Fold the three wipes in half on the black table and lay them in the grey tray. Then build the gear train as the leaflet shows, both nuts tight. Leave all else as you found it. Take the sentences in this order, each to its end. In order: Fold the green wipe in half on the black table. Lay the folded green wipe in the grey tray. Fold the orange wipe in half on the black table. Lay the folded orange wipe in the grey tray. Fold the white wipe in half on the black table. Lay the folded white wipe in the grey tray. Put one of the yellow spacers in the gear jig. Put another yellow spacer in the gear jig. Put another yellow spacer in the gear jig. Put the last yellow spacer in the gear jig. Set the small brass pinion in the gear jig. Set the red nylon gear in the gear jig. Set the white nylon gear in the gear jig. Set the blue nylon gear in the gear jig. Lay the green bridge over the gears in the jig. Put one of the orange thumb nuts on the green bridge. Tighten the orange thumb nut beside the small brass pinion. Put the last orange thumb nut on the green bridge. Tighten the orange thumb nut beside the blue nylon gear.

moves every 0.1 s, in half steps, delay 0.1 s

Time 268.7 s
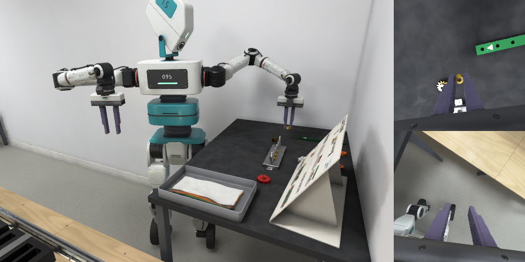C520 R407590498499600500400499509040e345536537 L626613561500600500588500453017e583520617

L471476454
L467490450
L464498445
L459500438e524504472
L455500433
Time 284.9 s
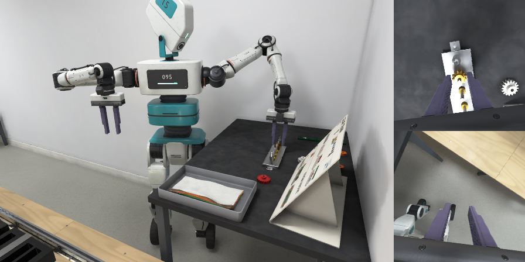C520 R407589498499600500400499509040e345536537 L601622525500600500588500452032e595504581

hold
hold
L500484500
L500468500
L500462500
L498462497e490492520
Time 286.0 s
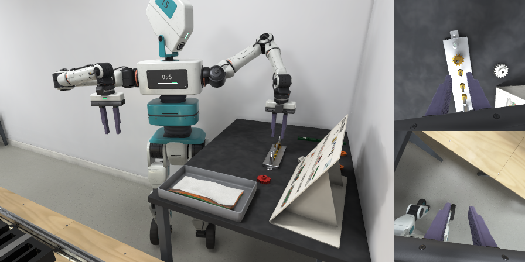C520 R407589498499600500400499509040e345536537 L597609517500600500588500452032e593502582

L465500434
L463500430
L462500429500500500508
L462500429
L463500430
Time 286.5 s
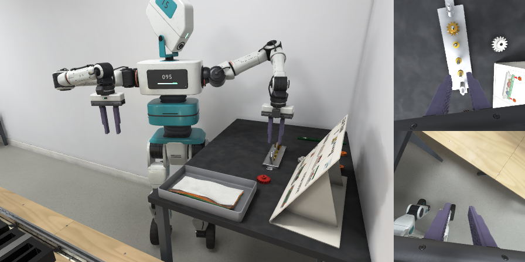C520 R407589498499600500400499509040e345536537 L587609498500600501588500452032e599510568

L463500430
L464500432
L467504435
L468506437e493664440
L466510438e473636430
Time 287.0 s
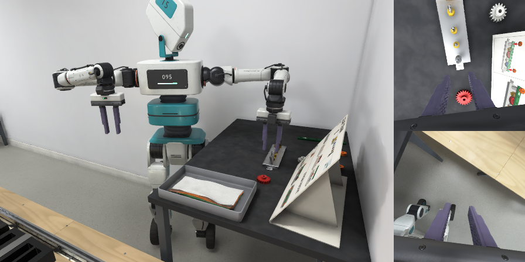C520 R407589498499600500400499509040e345536537 L578609482500600501588501452040e604538552

L461510434e461598424
L464516442
L472518449
L479522458e478516464
L482524466
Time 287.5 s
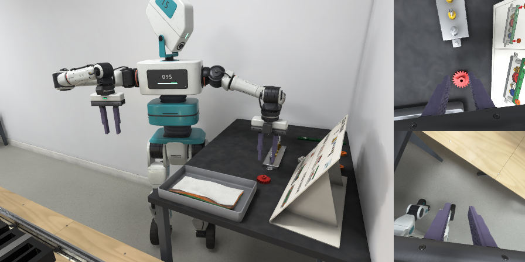C520 R407589498499600500400499509040e345536537 L568613465500600501588501452040e595563534

L485528474
L487530480
L495520486
hold
hold
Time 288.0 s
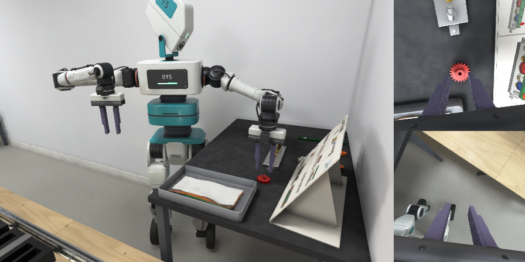C520 R407589498499600500400499509040e345536537 L565620459500600501588500452040e591567528

hold
L500512500
L500524500
L501526502
L500522500
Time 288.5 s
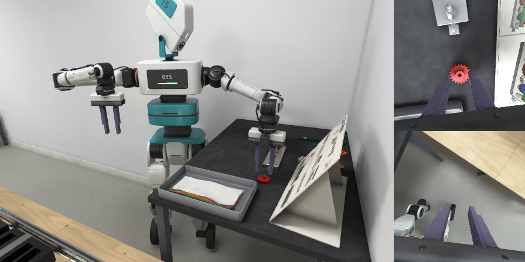C520 R407589498499600500400499509040e345536537 L565623460500600500588500452040e591567529

L500520500
L500518500
L500516500
L500512500
L500508500
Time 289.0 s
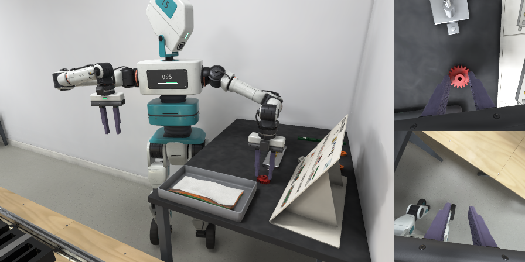C520 R407589498499600500400499509040e345536537 L566627460500600500588500452040e591569530

hold
hold
hold
L500500500500500500460
hold
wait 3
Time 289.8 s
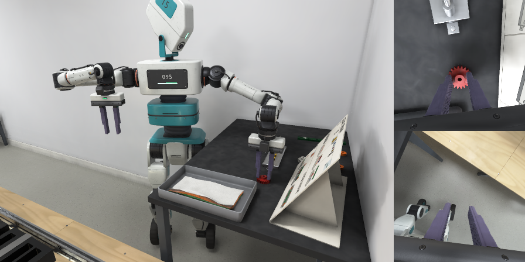C520 R407589498499600500400499509040e345536537 L566628460500600500588500452021e591569530

hold
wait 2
L501466502
L503432508
L511418522500498500500
L522422539500496500500
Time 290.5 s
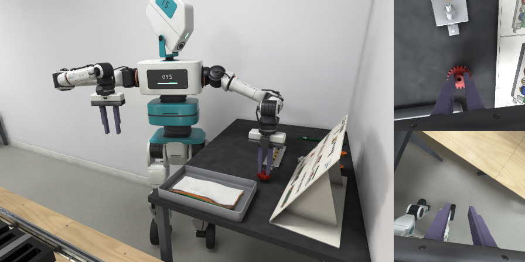C520 R407589497499600500400499509040e345536537 L566624460500600500588500452019e592566530

L531436554500496500500
L537454567501496502500
L539476573501494502500
L539492576
L541500579503496500500e518350584
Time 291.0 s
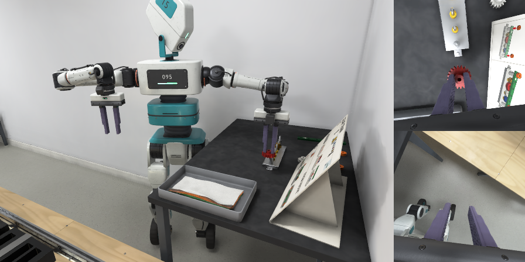C520 R407589498499600500400499509040e345536537 L574607475500600499590499456019e602550545

L544500582501494502500e497346582
L546500585
L547500587500496500500
L547500582502496499500
L542500576503496500500
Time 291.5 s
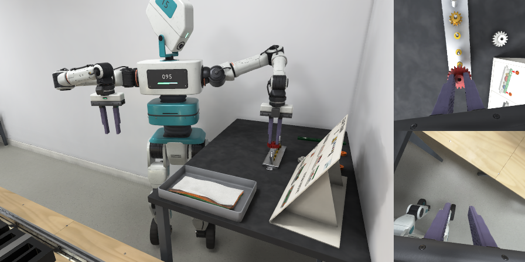C520 R407589498499600500400499509040e345536537 L586607498500600499591500459019e601514567

L536502565
L529502556
L522504543
L516504531500500500500
L509502516
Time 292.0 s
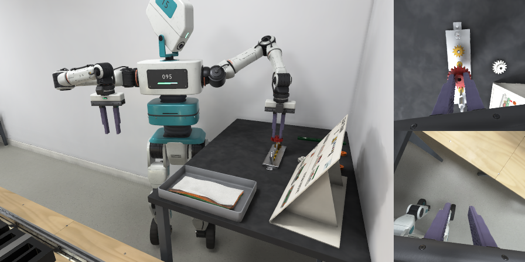C520 R407589498499600500400499509040e345536537 L595607514500600500592500461019e595504581

hold
hold
hold
L500510500
L502520499
